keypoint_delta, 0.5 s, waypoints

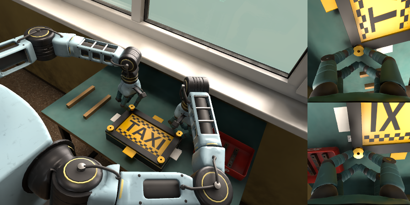R 172 653 497, 0 100 0, -80 0 60, 18, tips 18 -18 129, 19 16 129, -19 4 125, -19 -5 125. L -37 653 616, 0 100 0, -76 0 -65, 18, tips 19 17 129, 19 -17 129, -19 -4 125, -19 5 125. Base. Camera 731, 7 72 69, 100 -10 0

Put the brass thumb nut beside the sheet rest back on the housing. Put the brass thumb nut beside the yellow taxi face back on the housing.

R507500491476500498524501497t500531483i500454459m500469473r500532473 L510501504506499523493499478t500470483i499546462m500531474r500468474 B500500500
